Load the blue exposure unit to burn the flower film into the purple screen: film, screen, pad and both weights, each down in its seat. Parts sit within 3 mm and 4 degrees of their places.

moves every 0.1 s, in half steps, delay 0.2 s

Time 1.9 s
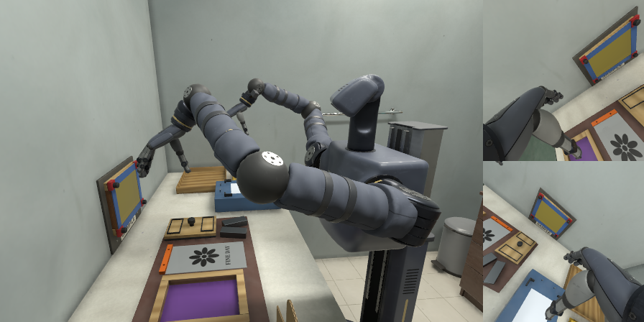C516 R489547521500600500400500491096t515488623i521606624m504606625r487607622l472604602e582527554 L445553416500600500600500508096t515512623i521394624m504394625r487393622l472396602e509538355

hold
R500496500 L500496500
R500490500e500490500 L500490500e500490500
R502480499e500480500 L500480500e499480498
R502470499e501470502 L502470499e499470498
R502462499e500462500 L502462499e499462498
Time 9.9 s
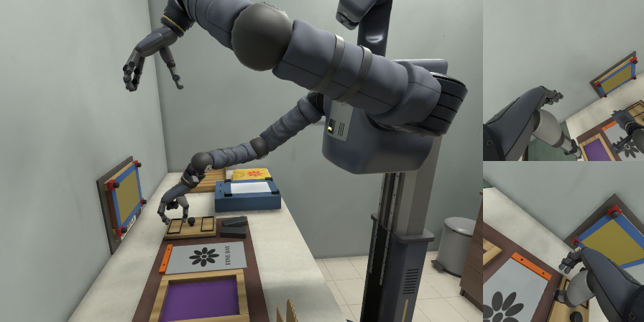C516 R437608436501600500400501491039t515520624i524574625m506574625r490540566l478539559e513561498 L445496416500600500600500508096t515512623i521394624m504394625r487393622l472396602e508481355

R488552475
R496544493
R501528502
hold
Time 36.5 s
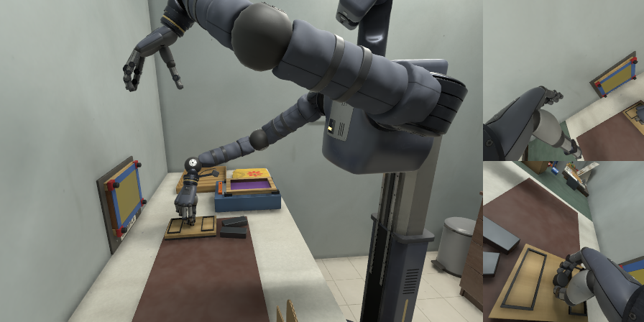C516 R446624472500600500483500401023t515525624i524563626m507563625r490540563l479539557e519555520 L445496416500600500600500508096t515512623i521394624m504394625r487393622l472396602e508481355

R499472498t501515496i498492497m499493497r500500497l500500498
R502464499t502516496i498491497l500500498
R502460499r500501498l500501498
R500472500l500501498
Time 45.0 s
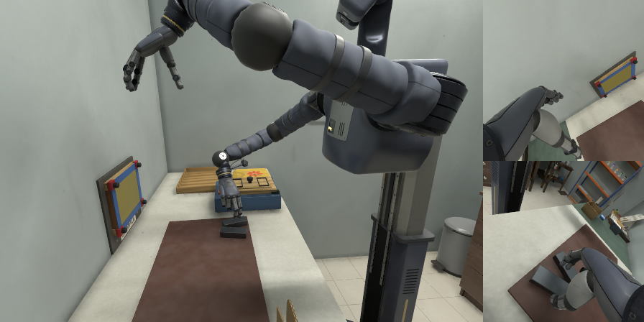C516 R489619479499600500537501407061t515509624i524585626m506585626r490540566l479539559e538550543 L445496416500600500600500508096t515512623i521394624m504394625r487393622l472396602e508481355

R504538498
R504542498t500505500m500495500
R501536502t500504500i500495500m500495500
R500530500t500504500m500494500
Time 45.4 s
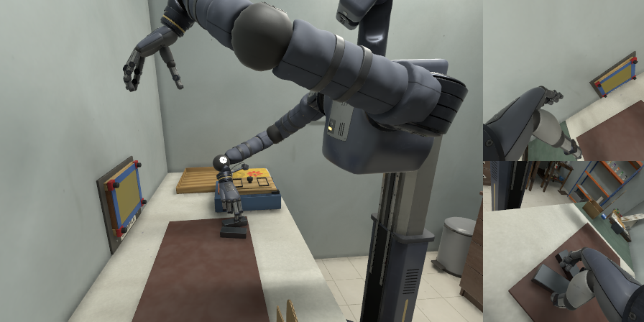C516 R489624478500600500537500407053t515513624i523581626m506580626r490540566l479539559e539552542 L445496416500600500600500508096t515512623i521394624m504394625r487393622l472396602e508481355

R500522500t500504500i500495500m500494500
R500510500t500504500i500494500m500494500
R500502500t500504500i500494500m500494500
R500500500t500504500i500493500m500494500
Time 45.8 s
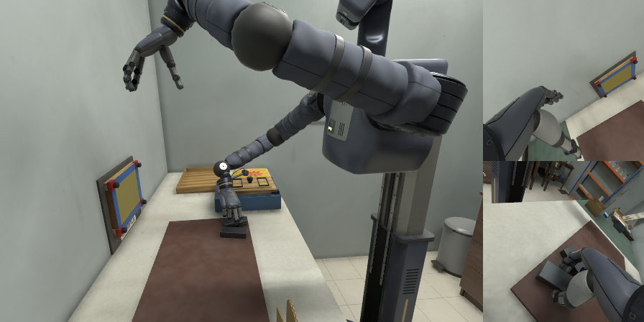C516 R489630479500600500537500407043t515517624i523576626m506574626r490540566l479539559e539555539 L445496416500600500600500508096t515512623i521394624m504394625r487393622l472396602e508481355

Rt500501500i500493499m500500499
Rt500506499i500496499m500496498
Rt501518496i499491497m500491496r500500498l500500498
Rt503529492i498486496m500485495r500500497
Rt503531490i498484495m500484494r500500497l501500497
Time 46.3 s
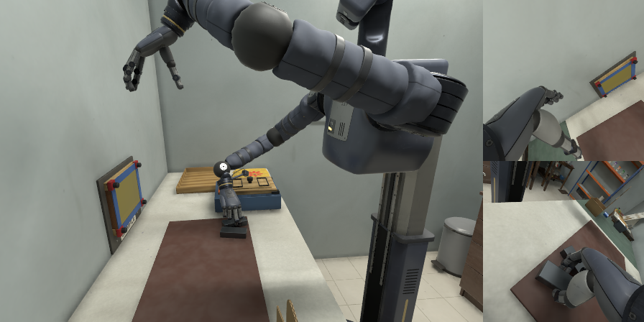C516 R489630478499600500537501407036t515520624i524570626m506571625r490540566l479539559e539555539 L445496416500600500600500508096t515512623i521394624m504394625r487393622l472396602e508481355

R500496500i498483495m499484494r500500497
R500492500r500500497l501501497
R500482500t503530491r500500497
R500470500r500500497l500500498
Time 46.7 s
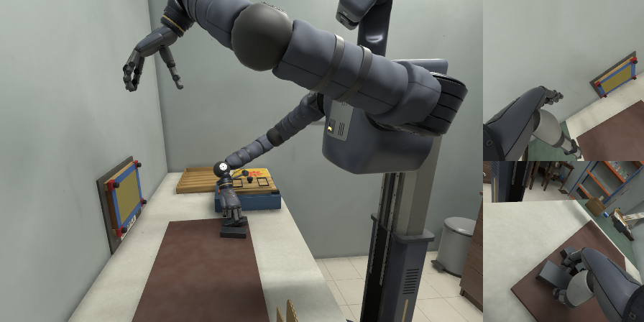C516 R489630479500600501537501407034t515521624i523570625m506570625r490540562l479539556e539555539 L445496416500600500600500508096t515512623i521394624m504394625r487393622l472396602e508481355

R499460498m500484495r500500497l500500498
R501454497
R501466497
Rt502531490r499501498l500501499e496490504
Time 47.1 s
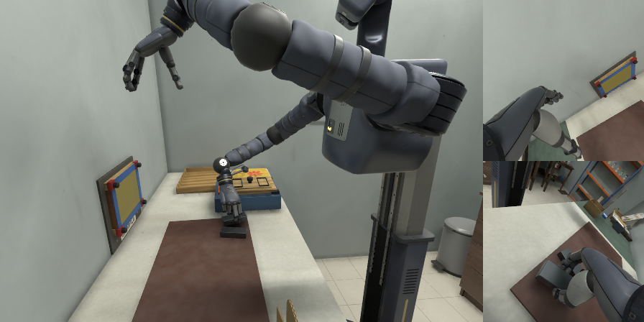C516 R489625479499600500537501407034t515521624i523570625m506570625r491540559l479540553e539553541 L445496416500600500600500508096t515512623i521394624m504394625r487393622l472396602e508481355

hold
hold
Rr500502499l500501499
hold
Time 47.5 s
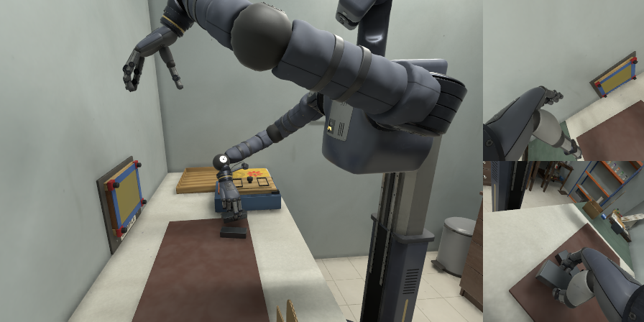C516 R489622479500600500537500407034t515521624i523570625m506570626r490541557l478541551e538551542 L445496416500600500600500508096t515512623i521394624m504394625r487393622l472396602e508481355

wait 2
R502474499500508500500
R500454500500516500500
R500444504503524501500
R504446512503532501500
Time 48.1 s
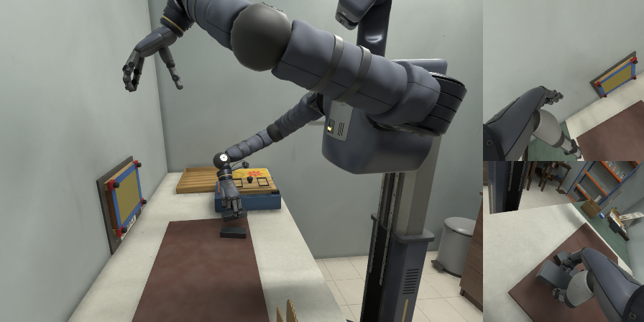C516 R489619479500600500533500406034t515521624i523570625m506570626r490542556l478542551e539550543 L445496416500600500600500508096t515512623i521394624m504394625r487393622l472396602e508481355

R504448521502536499500
R503454528502536499500
R501464533503536501500
R502470539502536499500
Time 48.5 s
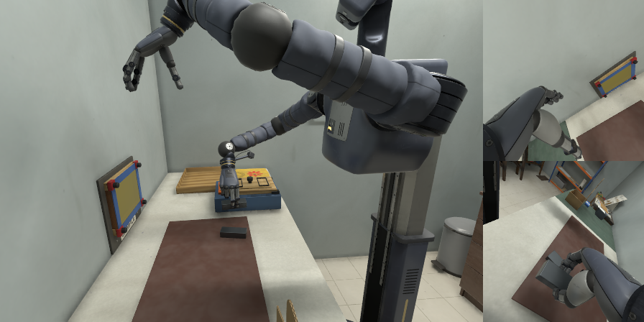C516 R489608483500600502506502400034t515521624i523570625m506570626r490542556l478542551e546541551 L445496416500600500600500508096t515512623i521394624m504394625r487393622l472396602e508481355

R503476541502536499500
R503480541503536501500
R503484543502534499500
R502486544502534499500
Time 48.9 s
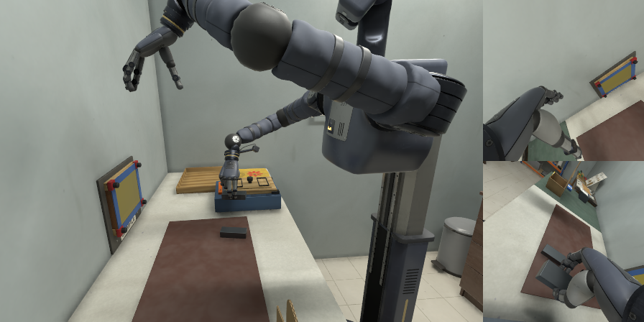C516 R489604491501600504482504402034t515521624i523570625m506570626r490542556l478542551e551534556 L445496416500600500600500508096t515512623i521394624m504394625r487393622l472396602e508481355

R501488542502536499500
R503488541502536499500
R502488544502536499500
R502488544502536499500
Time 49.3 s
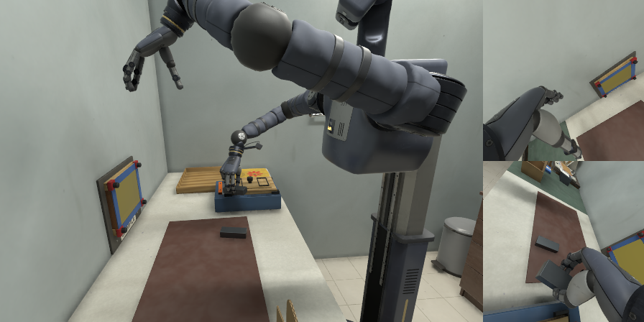C516 R489602500503600504456505410034t515521624i523570625m506570626r490542556l478542551e558525560 L445496416500600500600500508096t515512623i521394624m504394625r487393622l472396602e508481355

R503488541502536499500
R503488541502534499500
R502488544502534499500
R502488544502536499500
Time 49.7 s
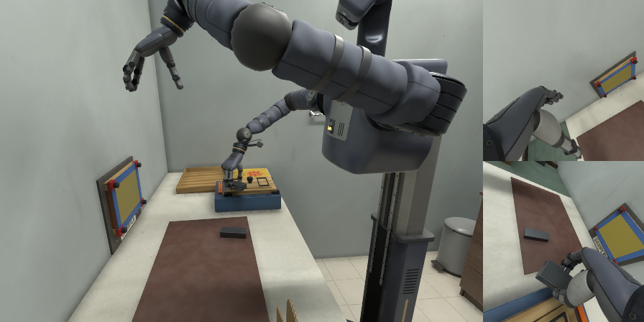C516 R490601510505600504434506425034t515521624i523570625m506570626r490542556l478542551e562516563 L445496416500600500600500508096t515512623i521394624m504394625r487393622l472396602e508481355

R503488543501536497500
R502488544501536497500
R503488546502536499500
R503488546502536499500
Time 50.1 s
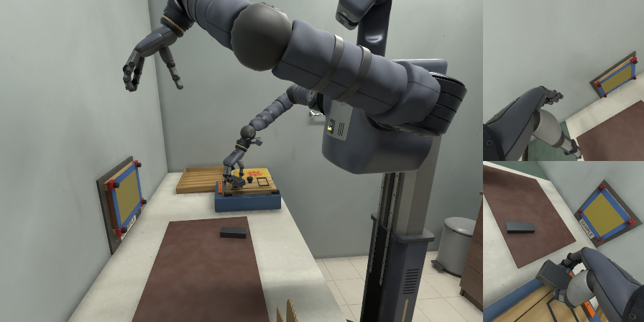C516 R490599520508600503416508446034t515521624i523570625m506570626r490542556l478542551e565508563 L445496416500600500600500508096t515512623i521394624m504394625r487393622l472396602e508481355

R502488548501536497500
R501490551501536497500
R502496553501536497500
R503504550501534497500
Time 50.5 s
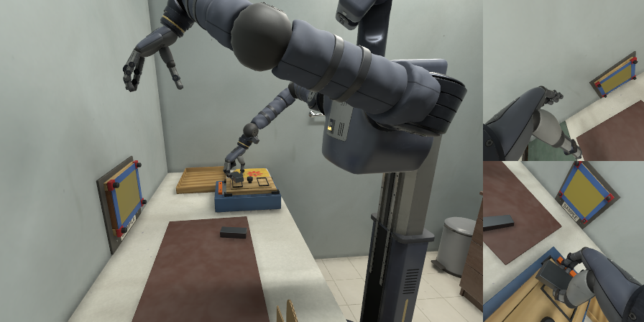C516 R490598532510600501404509474034t515521624i523570625m506570626r490542556l478542551e568500563 L445496416500600500600500508096t515512623i521394624m504394625r487393622l472396602e508481355

R502514535502524499500
R502522517500512500500
R502514504t501531490i499484496m500484493r500501499
hold
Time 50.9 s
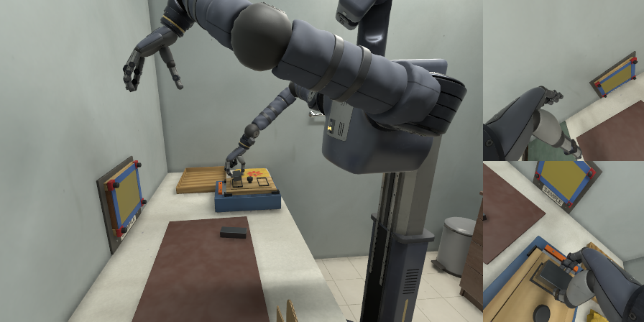C516 R490601540511599499401511491034t515521624i523570625m506570626r490542556l478542551e568500563 L445496416500600500600500508096t515512623i521394624m504394625r487393622l472396602e508481355

hold
hold
hold
hold
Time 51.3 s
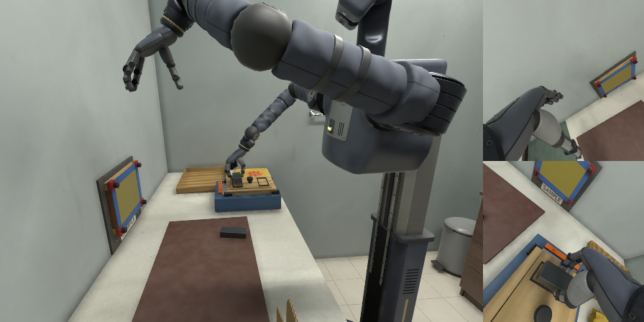C516 R490603540511599499401510492034t514521624i524570626m507570626r490543556l478542551e568501563 L445496416500600500600500508096t515512623i521394624m504394625r487393622l472396602e508481355

hold
hold
Rt504531490
R503492496
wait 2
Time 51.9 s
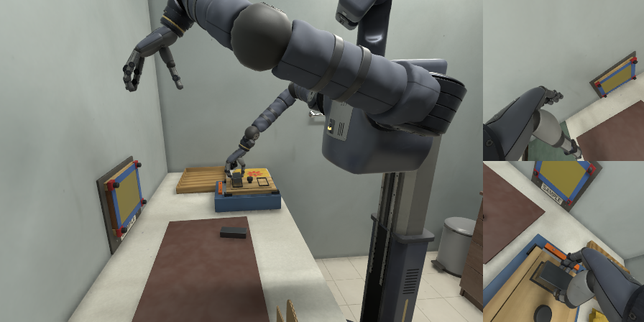C516 R490603540511599499401510492034t514521624i524570626m507570626r490543556l478542551e568501563 L445496416500600500600500508096t515512623i521394624m504394625r487393622l472396602e508481355

hold
R499494498500506500500
R496496497499510498500
R498500496
R501504497
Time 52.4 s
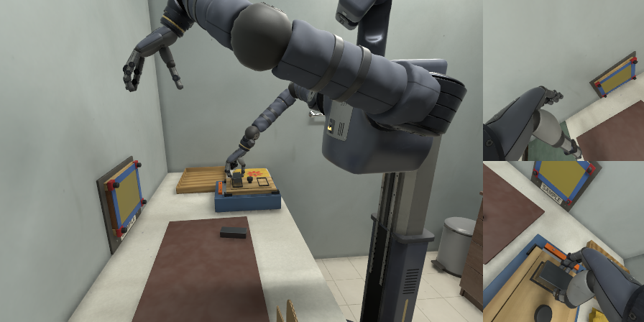C516 R490603540511599498401511495034t514521624i524570626m507570626r490543556l478542551e568502563 L445496416500600500600500508096t515512623i521394624m504394625r487393622l472396602e508481355

R502508499
R501506497t505531490
R500502500502500504500
R500500500504500507500
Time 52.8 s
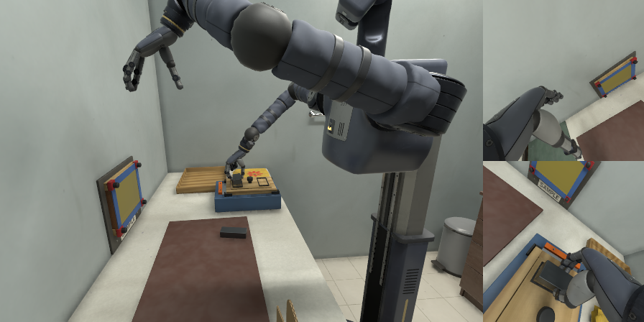C516 R490605540511599498401511496034t514521624i524570626m507570626r490543556l478542551e567504563 L445496416500600500600500508096t515512623i521394624m504394625r487393622l472396602e508481355

R503500501505500511500
R505500497504500513500
R507502496504500513500
R506502495505500511500
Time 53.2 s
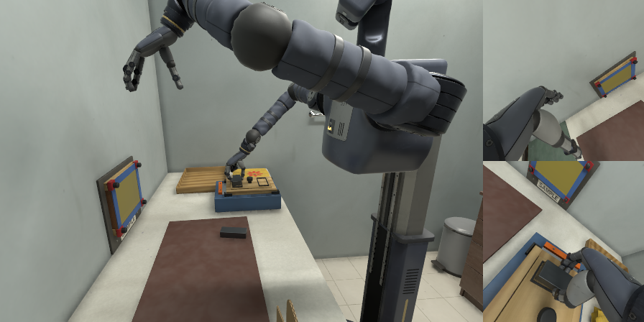C516 R490606540505600500400505496034t516521624i524570626m507570625r490543556l478542551e568504563 L445496416500600500600500508096t515512623i521394624m504394625r487393622l472396602e508481355

hold
hold
hold
hold
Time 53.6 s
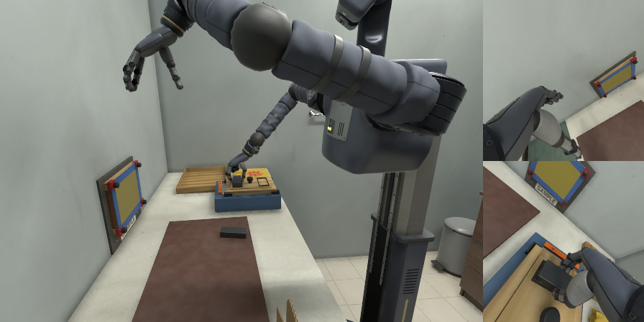C516 R491607540499600503400499496034t516521624i524570626m507570625r490543556l478542551e568504563 L445496416500600500600500508096t515512623i521394624m504394625r487393622l472396602e508481355

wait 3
R501498497t501516496i499492498m499492497
Rt499500500i500499500m500499500
R502492499t500499500i500502500m500501500
R502486499t501498500i500503500m500503500
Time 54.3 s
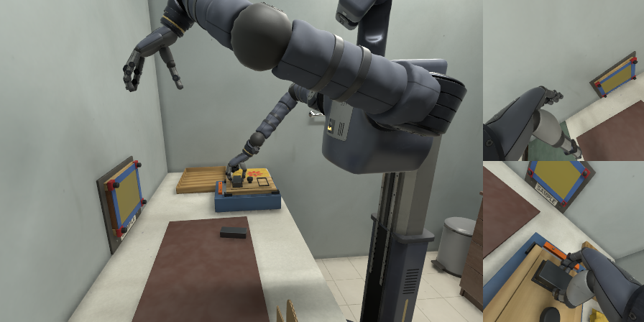C516 R490607540499600503400499496035t515520624i524570626m506570625r490543556l478542551e568504563 L445496416500600500600500508096t515512623i521394624m504394625r487393622l472396602e508481355

R502476499t501497500i500504500m500504500
R503468496t500494500i500508500m500508500r500499502l500499501
R502464486500494500500t500492500i500510500m500510500r500497503l501497503
R500466469500486500500t499495500i499508500r500498506l501498505
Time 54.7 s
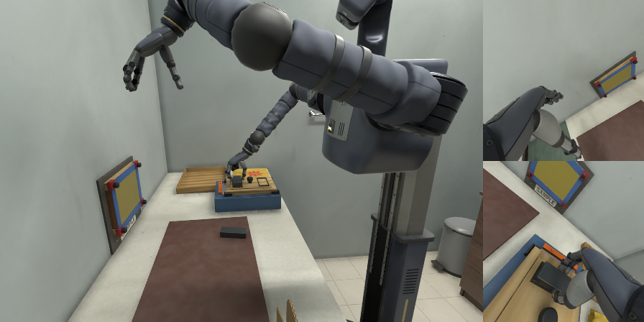C516 R491603539499600503400499496042t516517624i525574626m507574626r490543556l478542551e570501563 L445496416500600500600500508096t515512623i521394624m504394625r487393622l472396602e508481355

R498482447500478500500r500499504
R498500429499470498500l500500502
R498512425497464499500r500500502l500500502
R497514430498464501500
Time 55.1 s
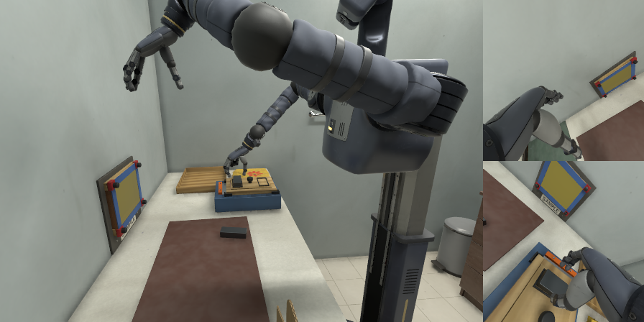C516 R490598533499600503401499487057t515510624i524583626m507583626r490540561l479539555e570498563 L445496416500600500600500508096t515512623i521394624m504394625r487393622l472396602e508481355

R498516432500464500500r500500502
R498516434500464500500r500500502l500500502
R497516436498464501500r500500502
R497516436499464498500r500500502
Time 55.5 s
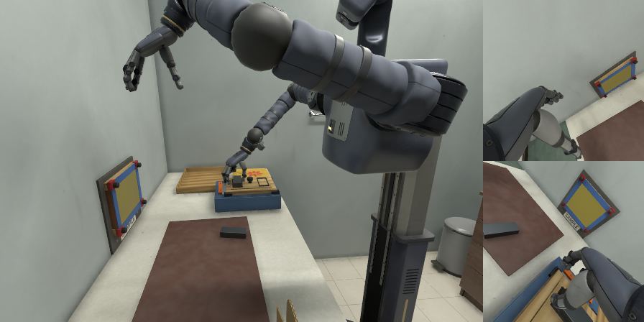C516 R490601517499600502408500461058t515510624i524583626m507583626r490540563l478539557e566506563 L445496416500600500600500508096t515512623i521394624m504394625r487393622l472396602e508481355

R497514436500464500500r500500502l501500501
R498514438500464500500
R498516438500464500500
R498516438500464500500
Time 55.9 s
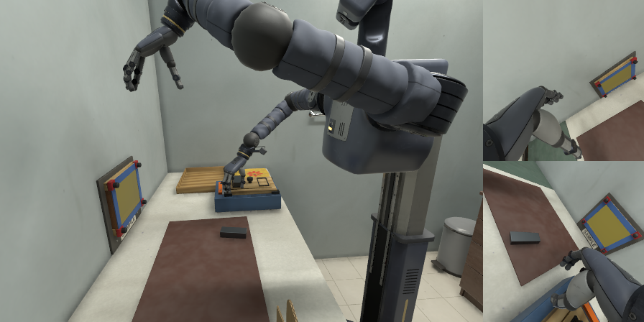C516 R490605501499600501424500435058t515510624i524583626m507583626r490540566l479539559e561521562 L445496416500600500600500508096t515512623i521394624m504394625r487393622l472396602e508481355

R497516436500464500500
R497516436499464498500
R497516436499464498500e463550474
R497516435500464500500e459546471
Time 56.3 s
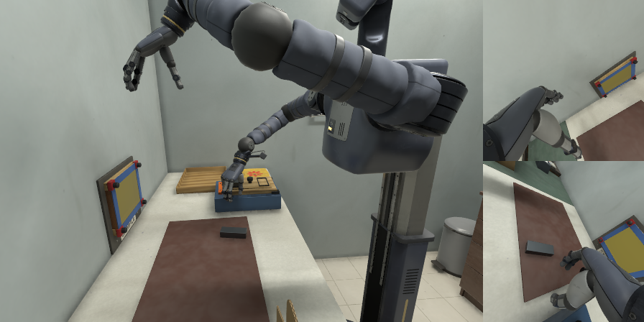C516 R489608489499600501442500419058t515510624i524583626m507583626r490540566l479539560e557531559 L445495416500600500600500508096t515512623i521394624m504394625r487393622l472396602e508481355

R497516430500464500500
R498518429500466500500
R499522431500468500500
R498524438500470500500
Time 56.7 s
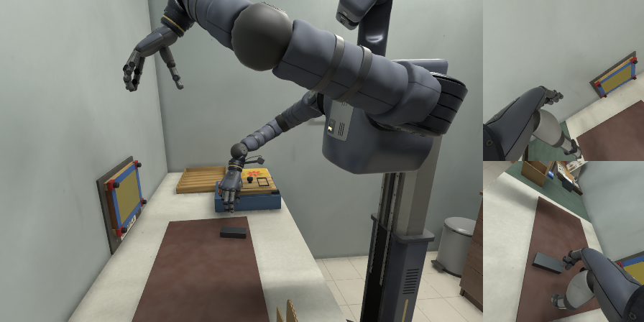C516 R489612472500600500470500405058t515510624i524583626m507583626r490540566l479539560e546545550 L445496416500600500600500508096t515512623i521394624m504394625r487393622l472396602e508481355

R498524456500480500500
R498524474
R499514489500498500500
hold
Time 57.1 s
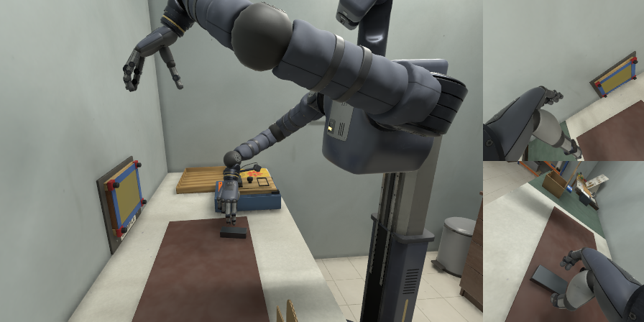C516 R489617461500600500487500401058t515510624i524583626m507583626r490540566l479539560e540551543 L445496416500600500600500508096t515512623i521394624m504394625r487393622l472396602e508481355

hold
hold
hold
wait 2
R501502502
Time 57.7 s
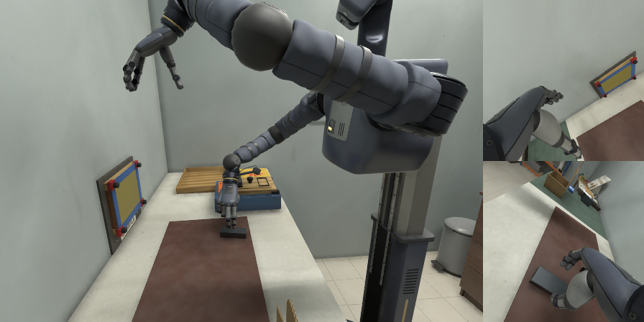C516 R488619460500600500488500401058t515510624i524583626m507583626r490540566l479539560e540553542 L445496416500600500600500508096t515512623i521394624m504394625r487393622l472396602e508481355

hold
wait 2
R500518500t500505500i500496500m500495500
R499538503
R501542502t500505500i500496500m500494500
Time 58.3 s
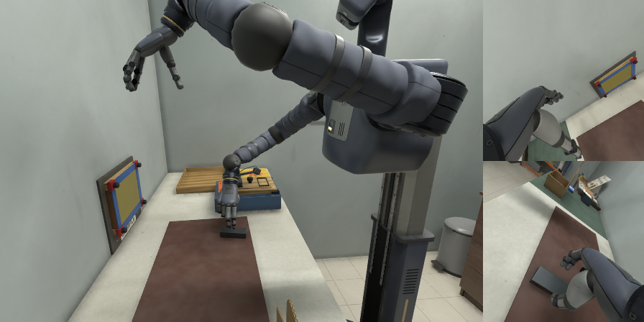C516 R488619460500600500488500401058t515510624i524583626m507583626r490540566l479539560e540553542 L445496416500600500600500508096t515512623i521394624m504394625r487393622l472396602e508481355

R500536500t500504500i500495500m500494500
R500530500t500504500i500495500m500494500
R500522500t500504500i500494500m500494500
R502512499t500504500i500494500m500499500
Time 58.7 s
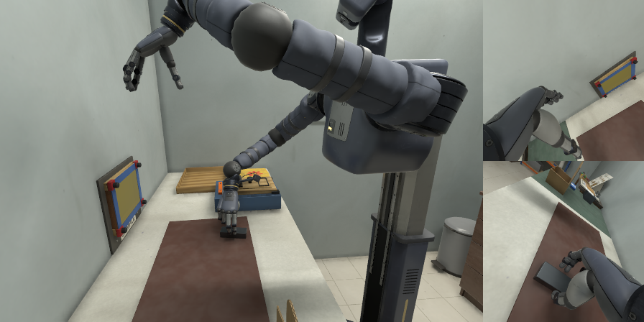C516 R488628461500600500488500401044t515516624i524577626m507575626r490540566l479539560e540557539 L445496416500600500600500508096t515512623i521394624m504394625r487393622l472396602e508481355

Rt500504500i500494500
Rt500499500i500498499m500498499
Rt501511498i499494498m499492498r500500499l500500499
R500500500t502523494i499488497m499487496r500500497l500500497
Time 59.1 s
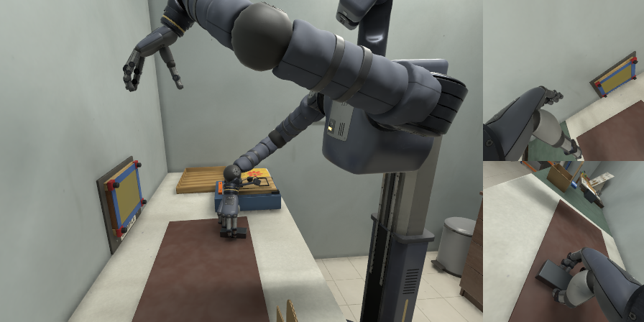C516 R488630460500600500488500401038t515519625i524572626m507573626r490540566l479539560e541557539 L445496416500600500600500508096t515512623i521394624m504394625r487393622l472396602e508481355

Rt503532490i498484496m499484494
Rr500500497l501500497
Rt503531490i498484496m500485495r500500497l501501497
R500496500
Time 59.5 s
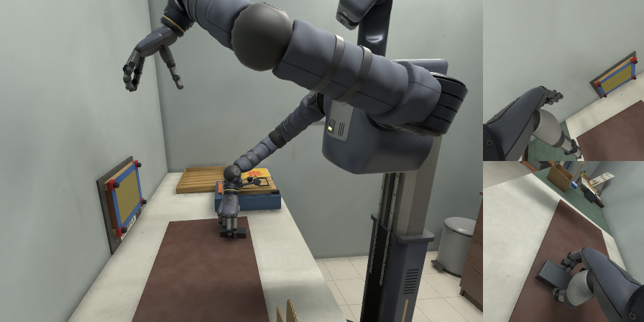C516 R488630461500600500488500401034t515521624i523570625m506570625r490540563l479539557e541557539 L445496416500600500600500508096t515512623i521394624m504394625r487393622l472396602e508481355

R500492500r500500497l500500498
R499482498m499484494r500500497l500500498
R499470498
R499460498r499501498l500501498
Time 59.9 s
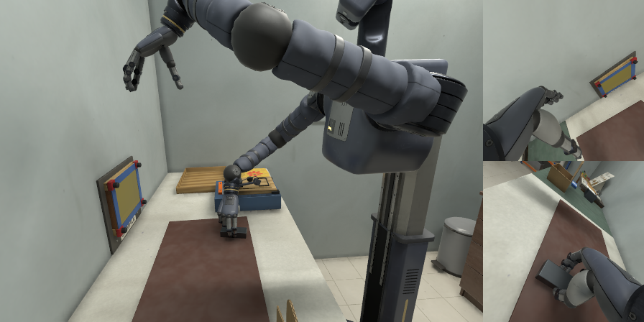C516 R489630461500600500488500401034t515522624i523571625m507571626r491540560l479540554e541557539 L445496416500600500600500508096t515512623i521394624m504394625r487393622l472396602e508481355

R502454499
R502466499
R500484500t502531490i499483495r500501499l500501499
hold
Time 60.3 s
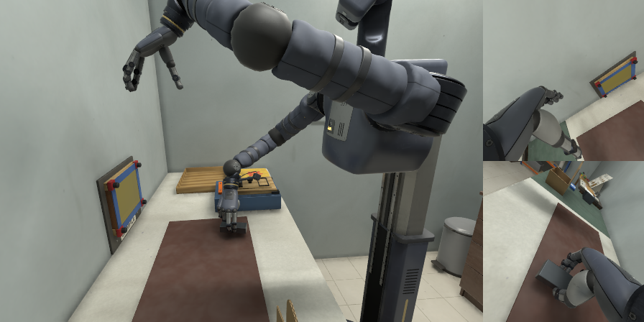C516 R488623461500600500488500401034t515522624i523571625m506570625r490541558l479540552e540555541 L445496416500600500600500508096t515512623i521394624m504394625r487393622l472396602e508481355

hold
Rr500501499
hold
hold
